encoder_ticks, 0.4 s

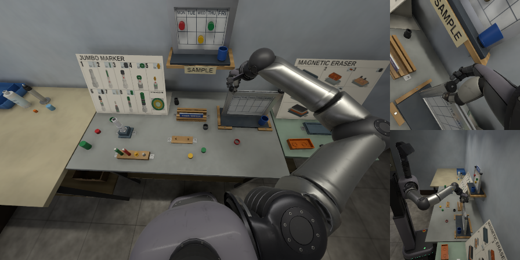R joints 103 72 86 105 -105 -67 36, 533 -270 1007, -2 0 -100, 100 0 -2, 32, tips 13 17 104, 20 61 106, 5 61 106, -8 34 53. Torso joints 752. Base. Head -12 59. Camera 117 -16 1409, 51 -10 -86, -20 -98 0
3217,2867,3027,3244,856,1284,2460,32,13,17,104,20,61,106,5,61,106,-8,34,53,752,0,0,2048,1914,2718

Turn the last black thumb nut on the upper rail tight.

3122,2802,3126,2965,1324,1222,1521,32,13,17,104,20,61,106,6,61,106,-8,33,55,754,0,0,2048,1914,2718
